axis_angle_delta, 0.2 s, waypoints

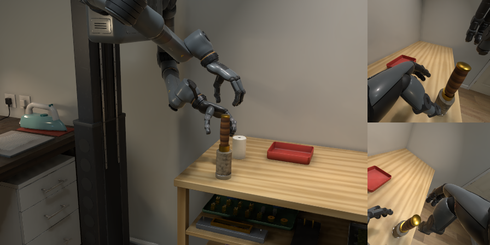R 488 -9 291, 2 3 -100, 100 4 2, 55, tips 17 11 124, 27 82 125, 6 83 125, -16 83 121. L 434 52 156, 45 -54 -71, -76 -66 2, 78, tips 17 0 123, 28 -94 125, 6 -94 125, -17 -94 121. Base. Camera 1063 -1261 601, -50 82 -28, 86 52 0

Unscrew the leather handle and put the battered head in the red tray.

right position: -0.4 0.1 -0.5; rotation: -0.22 0.19 -0.96 4.5; thumb: 0.0 0.0 0.0; index: 0.0 0.0 0.0; middle: 0.0 0.0 0.0; ring: 0.0 0.0 0.0
left position: -0.4 -0.4 -0.6; rotation: 0.40 -0.35 -0.84 0.9; gripper: 7.8; thumb: 0.0 0.0 0.0; index: 0.0 0.0 0.0; middle: 0.0 0.0 0.0; ring: 0.0 0.0 0.0
base: 0.0 0.0 0.0
